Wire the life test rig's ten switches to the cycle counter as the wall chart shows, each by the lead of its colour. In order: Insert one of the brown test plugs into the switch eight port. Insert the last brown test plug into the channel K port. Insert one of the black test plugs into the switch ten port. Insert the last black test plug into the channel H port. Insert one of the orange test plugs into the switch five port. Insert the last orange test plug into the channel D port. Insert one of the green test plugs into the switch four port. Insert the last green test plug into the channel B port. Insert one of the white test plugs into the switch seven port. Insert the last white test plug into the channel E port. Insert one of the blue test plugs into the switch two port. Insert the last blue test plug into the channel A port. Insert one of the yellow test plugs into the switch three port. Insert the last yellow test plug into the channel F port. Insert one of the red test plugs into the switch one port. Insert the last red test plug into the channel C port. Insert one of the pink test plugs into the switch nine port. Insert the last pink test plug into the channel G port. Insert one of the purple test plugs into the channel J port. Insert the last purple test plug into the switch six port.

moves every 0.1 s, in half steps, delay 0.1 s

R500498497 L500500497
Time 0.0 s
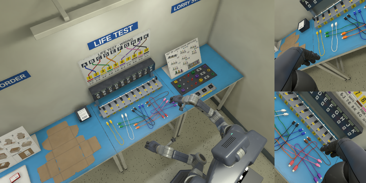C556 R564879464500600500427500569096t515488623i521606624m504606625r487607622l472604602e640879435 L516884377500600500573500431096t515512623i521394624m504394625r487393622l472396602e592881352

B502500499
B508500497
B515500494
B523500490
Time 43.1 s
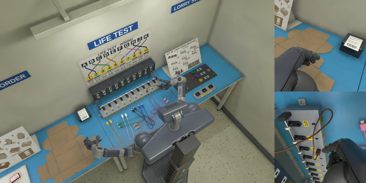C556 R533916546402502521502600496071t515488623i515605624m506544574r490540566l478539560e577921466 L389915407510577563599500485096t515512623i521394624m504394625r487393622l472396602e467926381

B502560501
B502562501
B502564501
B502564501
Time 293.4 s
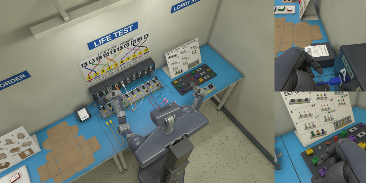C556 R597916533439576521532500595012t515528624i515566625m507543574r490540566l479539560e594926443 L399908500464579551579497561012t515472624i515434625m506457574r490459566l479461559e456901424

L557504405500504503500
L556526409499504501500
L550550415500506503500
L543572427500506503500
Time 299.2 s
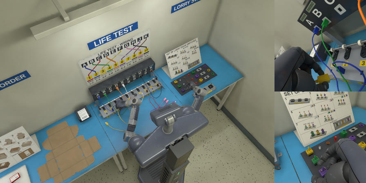C556 R597916533439576521532500595012t515528624i515566625m507543574r490540566l479539560e594926443 L439926489460590487587533464005t516467624i516440625m507455563r490457556l479458551e466915412

L534502548458532509500t500491497i501509497
L533504552458532509500t501489497i502511496
L525512552458532509500t501487496i502513495
L509530551458532509500t501485495i502514495
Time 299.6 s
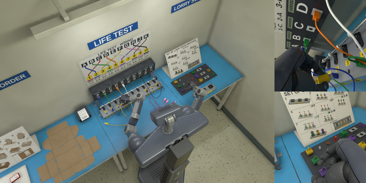C556 R597916533439576521532500595012t515528624i515566625m507543574r490540566l479539560e594926443 L446926500447579469572522434004t515467624i516440625m507455563r490457556l479458551e468907423

L492548543458532509500t501483495i502515495
L480562523462528507500
L472560503473522505500m500499499
L466538486487512502500i503517494
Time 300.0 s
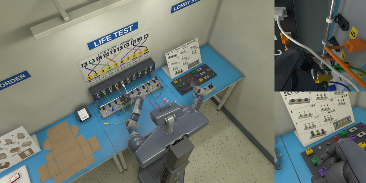C556 R597917533439576521532500595012t515528624i515566625m507543574r490540566l479539560e594926443 L444937508434563459555502416004t515466624i516440625m507455563r490457556l479458551e472900430

L466516478t501485495i503516494
L472502480t501490497i502511497l500500499
L483500486t500493498i501508498
L493498493501500501500m500501501l500501500
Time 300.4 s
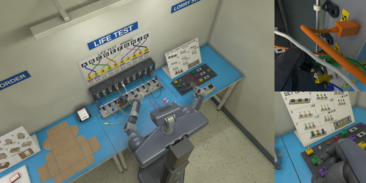C556 R597916533439576521532500595012t515528624i515566625m507543574r490540566l479539560e594926443 L437940504433562459552500414004t515467624i516440626m507454563r490457556l478458551e468904426

Ll500500501
Lt500492498
hold
L499500496
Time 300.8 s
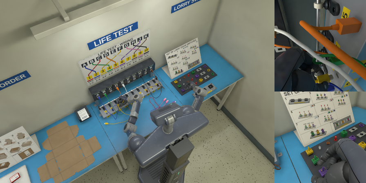C556 R597916533439576521532500595012t515528624i515566625m507543574r490540566l479539560e594926443 L437940504432561459552500414004t515467624i516440626m507455563r490457556l478458551e468904426

L499504496500502500500
L501506496
L501506496503502500500
L500506497
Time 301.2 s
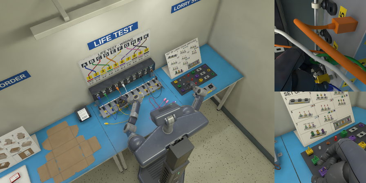C556 R597916533439576521532500595012t515528624i515566625m507543574r490540566l479539560e594926443 L437941504432561460551500414004t515467624i516440626m507455563r490457556l478458551e468905425

hold
hold
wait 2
L500502497
L501504499500500503500
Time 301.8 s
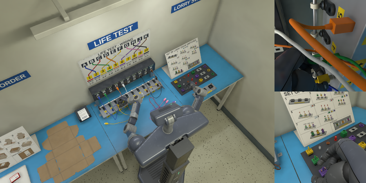C556 R597916533439576521532500595012t515528624i515566625m507543574r490540566l479539560e594926443 L437942504432562461550501414004t515467624i516440626m507455563r490457556l478458551e468906424

L500508497
L500510494501500501500
L500508494
Lt501491498i501510497
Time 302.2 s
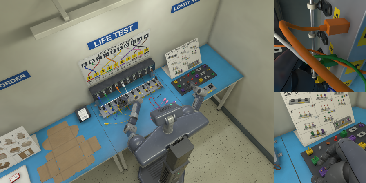C556 R597916533439576521532500595012t515528624i515566625m507543574r490540566l479539560e594926443 L437944504431561461550503414004t514467624i515439626m507455563r490457556l478458551e468906424

Lt502489497i502512496
Lt502487496i502513495
L499504496t502485495i503516494
L500508494504500501500t502483494i503517494m500499499
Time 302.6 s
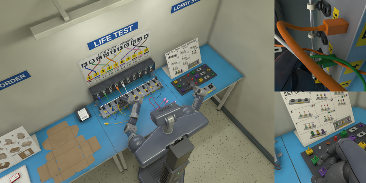C556 R597916533439576521532500595012t515528624i515566625m507543574r490540566l479539560e594926443 L437944504431561462550503414004t514467624i516440625m507455563r490457556l478458551e468906424

L500514492506500503500t502483494i503518494l500500499
hold
hold
L497508494
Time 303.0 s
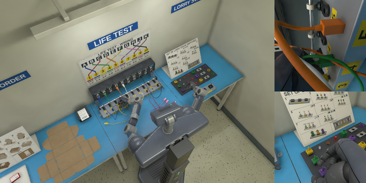C556 R597916533439576521532500595012t515528624i515566625m507543574r490540566l479539560e594926443 L437945504430561464550506414003t513465624i515439626m507455562r490457556l478458551e468907423

hold
hold
L498512490504498501500
L500516486509498506500t505476490i505527488m500501501l501500501
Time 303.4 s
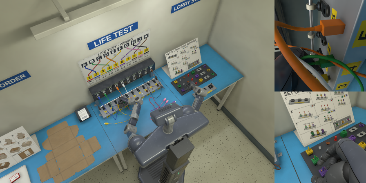C556 R597916533439576521532500595012t515528624i515566625m507543574r490540566l479539560e594926443 L437945504429561464550507414003t512465624i515439626m507454562r490457556l478458551e468907423

L500522483511500506500t507470486i507533483
L500528483513500507500t507470486i507534483
L500534480511498506500
L498536482507498504500m500499499
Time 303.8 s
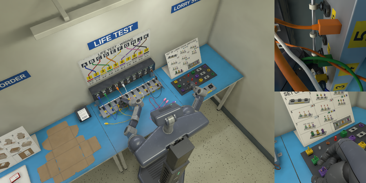C556 R597916533439576521532500595012t515528624i515566625m507543574r490540566l479539560e594926443 L438946503426560470549518415001t511463622i515438626m507455563r490457556l478458551e468910420

L497530483
L496526484
L494526486496498496500
hold
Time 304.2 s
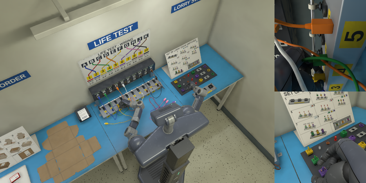C556 R597916533439576521532500595012t515528624i515566625m507543574r490540566l479539560e594926443 L438948503424559473548524416000t508460621i515436626m507454562r490457556l478458551e469911419

hold
L494516492486498492500t510477490i507534484m500501501
L494508497476498485500t509491497i504521492m499500502r500500503l501502502
L493502501474498483500t507506502i501504498m499503507r500503505l501502506
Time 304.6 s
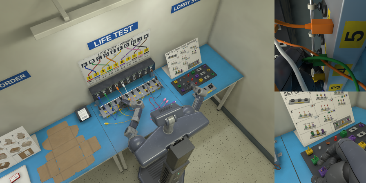C556 R597916533439576521532500595012t515528624i515566625m507543574r490540566l479539560e594926443 L438948503425560471549520415000t508460621i515436626m507455563r490457556l478458551e469910420

L496496504477498486500t506511502i500497499m499501510r500502505l501502507
L499498501486500492500t506510502r500501503
Lt504508501i499496500r500500502l500501503
L499496496499500499500t501503500m500500502r500500502l500500502
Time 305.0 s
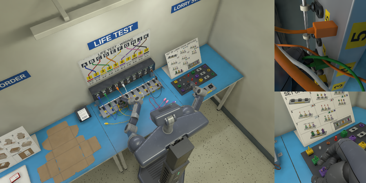C556 R597917533439576521532500595012t515528624i515566625m507543574r490540566l479539560e594926443 L438947504431561461551502414010t515470624i515435625m506457572r490459562l479461558e469906425

Lm500500502r500500502
Lt499499500i500501500r500500502
Lt499499500r500500502
L503498500
